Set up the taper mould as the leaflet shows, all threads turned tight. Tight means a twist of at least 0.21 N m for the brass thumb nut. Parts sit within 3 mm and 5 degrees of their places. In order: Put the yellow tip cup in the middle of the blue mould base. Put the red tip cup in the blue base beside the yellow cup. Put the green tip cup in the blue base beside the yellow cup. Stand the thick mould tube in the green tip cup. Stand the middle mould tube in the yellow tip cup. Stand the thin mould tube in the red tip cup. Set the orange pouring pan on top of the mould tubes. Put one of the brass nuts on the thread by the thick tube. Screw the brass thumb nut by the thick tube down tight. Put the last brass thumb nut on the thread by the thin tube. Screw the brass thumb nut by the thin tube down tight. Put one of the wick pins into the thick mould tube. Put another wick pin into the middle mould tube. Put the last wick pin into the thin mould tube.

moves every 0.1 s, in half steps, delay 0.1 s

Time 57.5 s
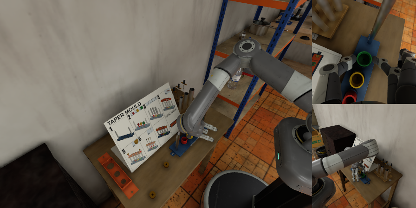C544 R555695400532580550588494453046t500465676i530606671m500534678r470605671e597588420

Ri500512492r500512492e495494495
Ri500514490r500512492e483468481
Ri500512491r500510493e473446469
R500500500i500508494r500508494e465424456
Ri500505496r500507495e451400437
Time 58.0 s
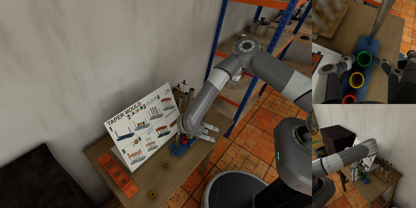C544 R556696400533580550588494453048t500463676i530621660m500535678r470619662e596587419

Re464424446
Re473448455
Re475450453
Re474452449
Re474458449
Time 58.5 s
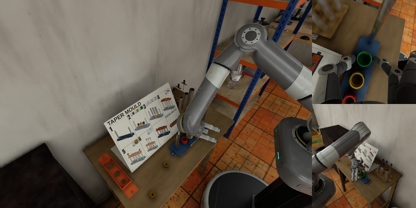C544 R555695400532580551588494453048t500463676i530625657m500535678r470624657e585564402

Re474462447
Re476464445
Re481474456
hold
hold
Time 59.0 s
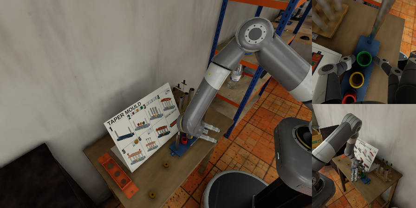C544 R555695400532580550588494453048t500463676i530625657m500535678r470624657e579556390

hold
hold
R500478500t500502500m500498500
R500456500t500503499i500499501m500495499r500499501
R500440500500498500500t500501500i500500499m500499500r500500499
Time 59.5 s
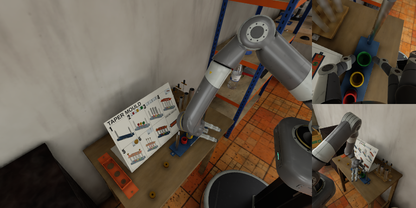C544 R555691400532580550588494453045t500464676i530624657m500533678r470624657e582552389

R500434500500494500500t500501500m500499500
R499422506500486500500i500502498m500501500r500502498e549440486
R498408512500478500500i500503497r500503497e563434484
R498404522500470500500i500503497r500503497e576430480
R496408534500462500500i500505496r500505496e582432479
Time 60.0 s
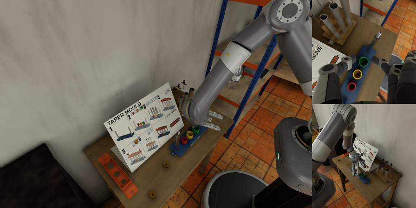C544 R554668403523581555595495469044t500465676i530621660m500533678r470620661e597535384

R494418548500456500500i500503497e590438482
R494432560500452502500i500505496r500505496e594448485
R497450568502448502500i500504496e593460491
R498464573502446502500i500503497r500501499
R500476577499448504500
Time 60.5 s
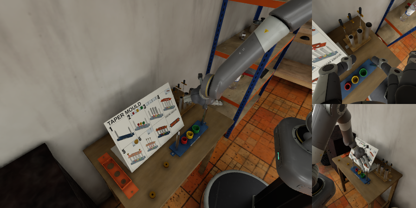C544 R552651419495580559599496515044t500465676i530624657m500533678r470625657e622522381

R503484580499448504500
R507492580501446504500e576496517
R507496580501446504500e576506529
R511502581499448506500e575516539
R513508579499446506500e572524544
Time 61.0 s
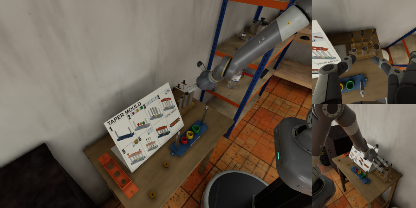C544 R553649441465580549580498561044t500465676i530625657m500533678r470625657e642522386

R516514578501446506500
R516520576501448506500
R515532567501448506500
R515542557501450506500
R512548536499460504500e503544553
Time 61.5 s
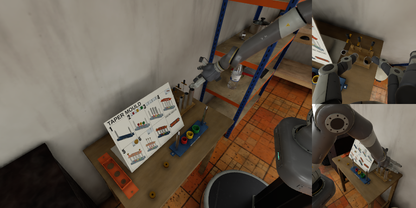C544 R557656459442577526540499592044t500465676i530625657m500533678r470625657e650530398

R509546520500474502500e503540545
R501530506500488502500
hold
R502500500500500500500
hold
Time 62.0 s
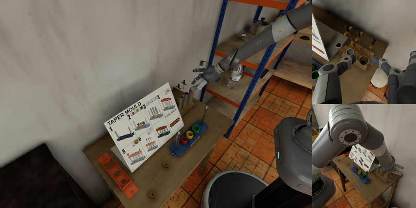C544 R558662461438577518528500596044t500465676i530625657m500533678r470625657e651536405

hold
R498516500t500503500m500497500
R498534500i500498502m500496499r500498501
R500540500i500500501m500497500r500500499
R502534500t500502500i500499501m500497500r500499500
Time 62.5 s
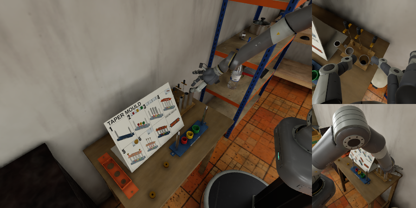C544 R558668461438577518528500596039t500468676i530624657m500530677r470623658e653541409

R502524500t500500501i500500499m500501500r500502499
R498516498t500500501i500501499m500500501r500501500
Rt500500501i500504496m500501500r500501500
Rt500500499
Rt500500499i500504496
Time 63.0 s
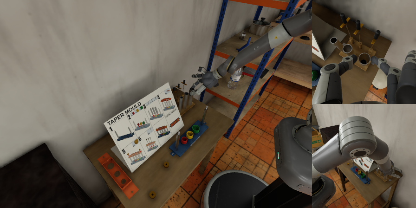C544 R558672461438577518528500596038t500468676i530622659m500530678r470624657e655545412

hold
Rt500505500i500502498m500496500
R500502500
Rm500496500
Rt500505500m500496500
R502498500t500502499m500497499
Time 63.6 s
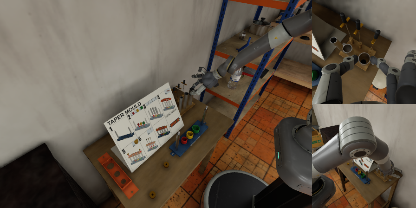C544 R558672461438577518528500596031t500472676i530621660m500527678r470623658e655545412

R500486500t500506498i500501499m500491497r500499501
R500470500t500509497i500497503m500484495r500494505
R500462500t500511496i500493505m500483494r500491507
R500458498i500492506m500483495r500491507
R501446494500496500500t500512497i500492506r500492506
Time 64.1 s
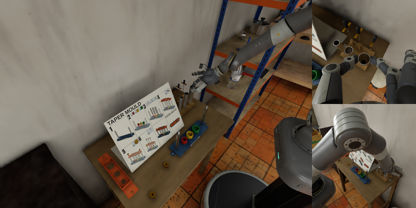C544 R558664461438577518528500596028t500474675i530614666m500525677r470615665e652538407

R504434487500492500500t500511497i500492505r500492505
R509420469500488500500i500494504r500492505
R513412456500486500500i500496502m500483494r500492505
R515412444500484500500i500495503r500492505
R513418433498484500500
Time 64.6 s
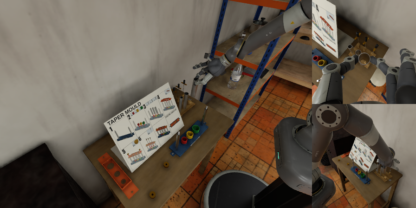C544 R561643452437576512518499598028t500474675i530605672m500525678r470603673e648522386

R511428423498482500500i500495503
R508434416498482500500
R503446409498482500500
R497458404500480500500
R492480399500480500500
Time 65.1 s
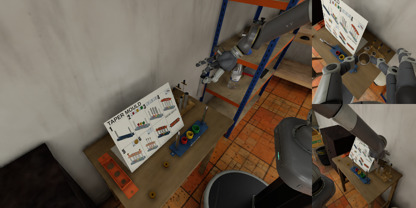C544 R562626428436577502502499600028t500474675i530601674m500525678r470600675e644511360

R486504398498480500500
R485536408498482502500
R484564424498484502500
R487584445498490500500
R490594462498494500500
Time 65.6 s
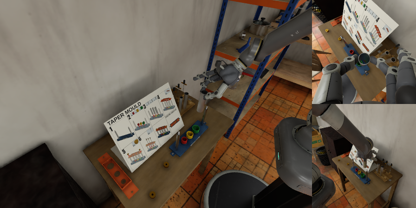C544 R559638405436577493488500599028t500474675i530600674m500525678r470600675e642510359

R494598477e527538618
R496594489e527550622
R501578496e520548601
R501560496e516542578
R500532498
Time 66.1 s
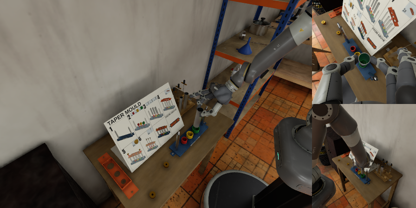C544 R557661402436576491486501599028t500474675i530600674m500525678r470600675e648523388

R502510500
hold
hold
R502500502
R504504503
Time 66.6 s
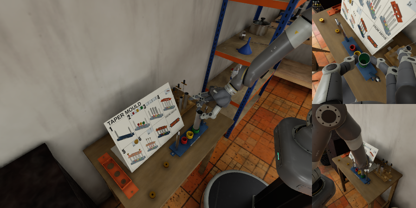C544 R558662402436577491487500599028t500474675i530600674m500525678r470600675e648524390

R502504502
R500504500
R500508500
R500512498
R500514500502500500500
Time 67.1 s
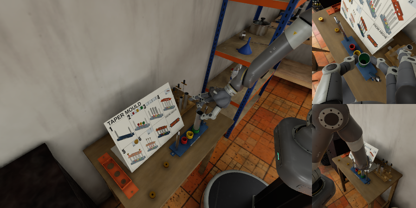C544 R558664402436577491487500599028t500474675i530600674m500525678r470600675e649526393

R500514498
R501512496
R500510498
hold
R500502500
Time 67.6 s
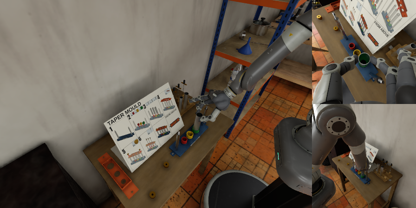C544 R558667402436577492487499599028t500474675i530600674m500525678r470600675e651529397

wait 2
Rt500508498m500487496
R500498500t500503499m500495499
Rt500499500m500501500
Rt500498500m500502500
Rt500497500m500503500
Rt500497500
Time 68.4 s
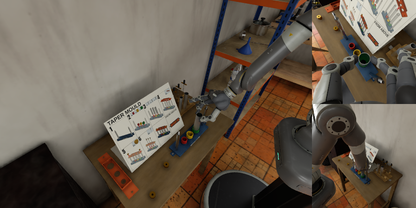C544 R558667402436577492487499599034t500471676i530600674m500528678r470600675e651529396

Rt500498500
R500482500t500498500i500512493r500512493e503486482
R500460502502502500500i500514491r500518488e499468455
R496452512502510500500i500512492r500516488e491460442
R492454527500518500500i500509493r500509492e487464443
R485462554498526500500i500510492e486476459
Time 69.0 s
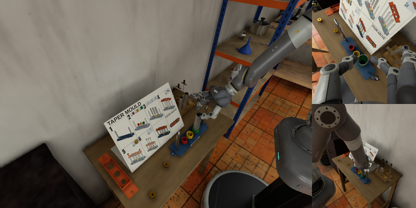C544 R557659404436577496492498600037t500469676i530614666m500529678r470613666e649521385

R481470580498530500500i500509492e488490484
R478480596500530500500
R478490600500530500500i500503497
R478498598500530500500i500502498
R480506598502530500500
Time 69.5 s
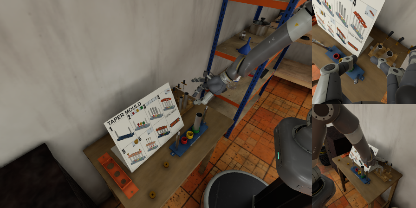C544 R552654427437577513520500598037t500469676i530624658m500529678r470614666e646522388

R483514592502528500500
R486522585500526500500
R489526567500518500500
R495532546502510500500
R500526524
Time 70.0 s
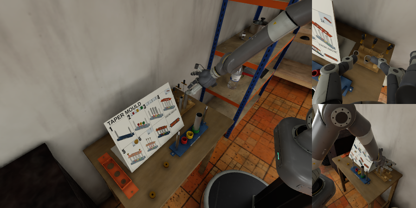C544 R548660449441577525540501592037t500469676i530624657m500529678r470614666e636529396

hold
R502502500
R502500500
Rt500501500m500499500r500511491
R500510500t500502499i500500501m500497499r500510491
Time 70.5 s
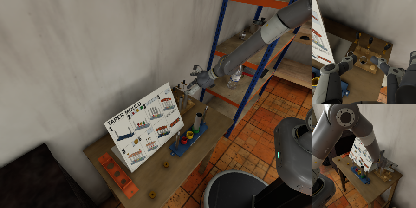C544 R548662451441577526541500591037t500469676i530624657m500529678r470614666e634529396

R502526498500502500500t500506499i500497503m500491498r500506495
R500536498t500502499i500499501m500497499r500504497e470514511
R500538500t500506499i500495504m500492498r500497502
R502530502t500499501i500502498m500503502r500501499
R500520500m500504502r500503497
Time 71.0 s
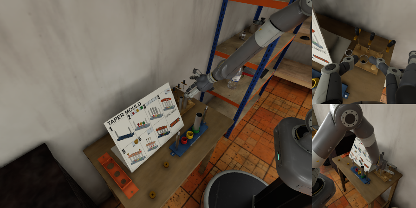C544 R548669451442577527542500591027t500473675i530622659m500523676r470623659e628532399

R500510500r500505496
Rm500502500r500505496
hold
hold
Rt500501500m500499500r500501499
R500502498t500505500m500495500
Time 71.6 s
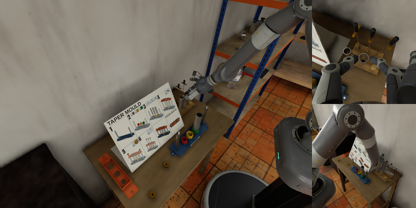C544 R548672451442577527542500591032t500472676i530625657m500527678r470623658e626533400

hold
Rt500505500m500495500
R500498500t500501500m500499500
R500484500t500504498i500498502m500493497r500501499
R500470500t500508497i500494505m500486495r500497503
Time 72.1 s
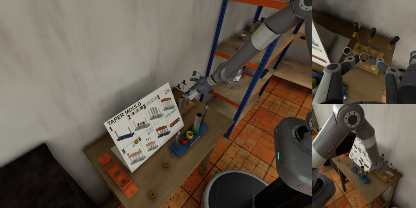C544 R548672451442577527542500591025t500475676i530625657m500523679r470623659e625533399

R500462500500498500500t500512496i500493506m500482493r500493506
R499462494500496500500t500511496i500492506r500491507
R497466471500488500500t500512496i500492506r500491507e544486491
R496472441500482500500i500492506r500493505e545484487
R495476416500478500500t500511496i500492505r500494504
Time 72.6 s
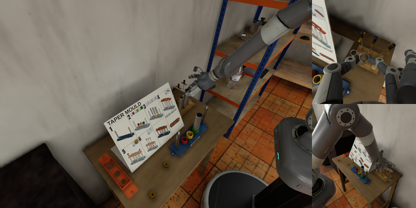C544 R548661444440577523535499594021t500477676i530613666m500521677r470612668e636528395

R492480399500476500500i500492505
R491484393500476502500i500492505r500496502
R493486392498476502500i500492505r500496503e504476462
R495488392498476500500i500492504r500495503e507480467
R497490394498474500500i500493503e507482469
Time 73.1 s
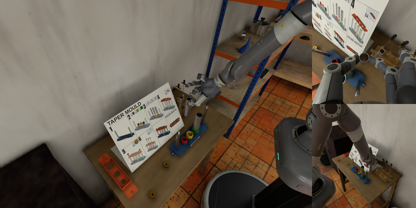C544 R546656416436577509513499599021t500477675i530601674m500521677r470606672e637520384

R499494396498468500500i500494503r500502499e506486477
R504498403500464500500e506492487
R508506426500464500500e507502505
R510516451498464500500
R506530477496472499500
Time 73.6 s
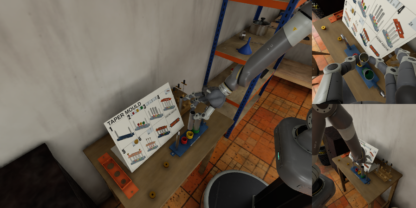C544 R547657392437577489482499598021t500477675i530595676m500521677r470606672e639519382

R503540494498484502500
R502528500
R502508500500498500500
R500500498
hold
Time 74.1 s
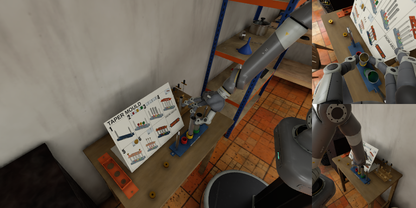C544 R548662391438577484474499597021t500477675i530595677m500521677r470606672e639524390

hold
hold
hold
R500502502
R499504506
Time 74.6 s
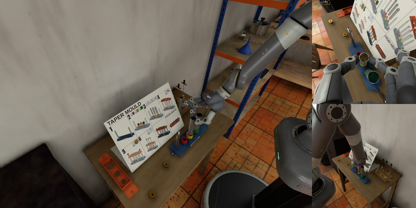C544 R548663392438577484474499597021t500477675i530595677m500521677r470606672e639524390

R499504504
R498504500
R500508500
R500512500
R502514500
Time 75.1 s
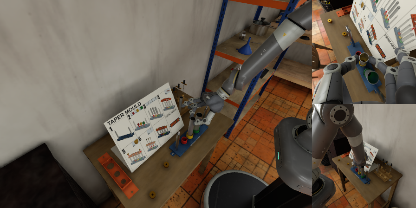C544 R548665392438577484474499597021t500477675i530595677m500521677r470606672e639526393

R504514499500500502500
R504514499
R504510501502500502500
R502506500
hold
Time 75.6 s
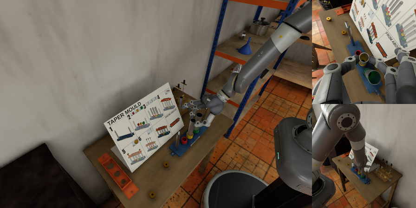C544 R548668392437576484474499597021t500477675i530595677m500521677r470606672e641529398

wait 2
Rt500506498m500491497r500501499
R500498500t500499500m500499500r500501500
Rt500498500m500501500r500501500
Rt500497500m500502500
Rt500497500m500503500
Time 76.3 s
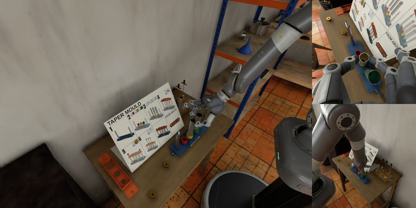C544 R548668392437576484474499597026t500474676i530595677m500523678r470606671e641529397

hold
Ri500509496m500502500r500506496
R498488500i500517491r500512492
R498468500t500499500i500521487r500509494e507476469
R498452502500506498500i500518487r500512491
R497446508499516494500r500509492
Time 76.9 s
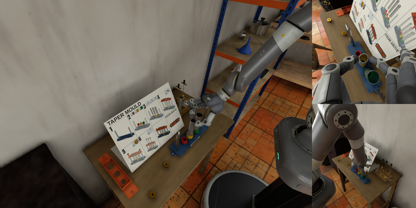C544 R548663392437576485475499597031t500472676i530613666m500526678r470614666e641524390

R487444518497526491500i500508493
R478446537498536489500i500505496r500505495
R475452553500540490500e467468416
R474458561501540492500e470480436
R474466563501540494500
